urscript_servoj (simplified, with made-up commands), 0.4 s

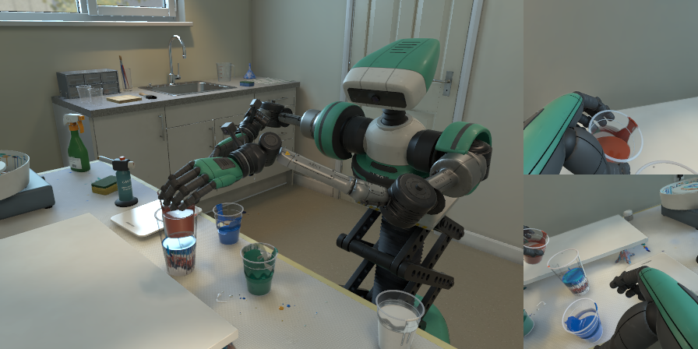R joints -31 91 63 133 -115 48 -77, 554 -219 156, 38 67 -64, 87 -49 0, 92, tips 15 -7 124, 21 101 125, 4 100 125, -13 101 121, -27 99 105. L joints 100 4 -59 62 10 -58 80, 810 -56 206, 62 -32 -71, -78 -30 -54, 60, tips 15 -10 124, 21 -85 125, 4 -85 125, -13 -82 122, -28 -82 109. Torso joints 107. Camera 1169 606 535, -62 -70 -35, -75 66 0
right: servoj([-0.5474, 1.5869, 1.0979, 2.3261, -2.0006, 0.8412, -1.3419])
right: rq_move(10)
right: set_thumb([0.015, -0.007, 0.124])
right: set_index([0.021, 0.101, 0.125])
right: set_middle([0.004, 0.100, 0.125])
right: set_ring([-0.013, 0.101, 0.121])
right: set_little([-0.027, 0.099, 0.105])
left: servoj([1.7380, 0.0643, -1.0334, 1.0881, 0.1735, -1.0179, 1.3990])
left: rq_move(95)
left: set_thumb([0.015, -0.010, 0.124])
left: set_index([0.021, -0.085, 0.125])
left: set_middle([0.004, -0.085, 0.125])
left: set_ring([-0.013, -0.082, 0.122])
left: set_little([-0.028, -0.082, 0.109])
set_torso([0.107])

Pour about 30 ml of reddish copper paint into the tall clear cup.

right: set_thumb([0.015, -0.008, 0.124])
right: set_middle([0.004, 0.100, 0.126])
right: set_ring([-0.013, 0.101, 0.122])
right: set_little([-0.028, 0.101, 0.105])
left: servoj([1.7581, 0.0114, -1.1518, 1.0795, 0.0180, -1.0509, 1.3529])
left: rq_move(134)
left: set_thumb([0.015, -0.026, 0.123])
left: set_index([0.021, -0.076, 0.125])
left: set_middle([0.004, -0.081, 0.125])
left: set_ring([-0.013, -0.079, 0.121])
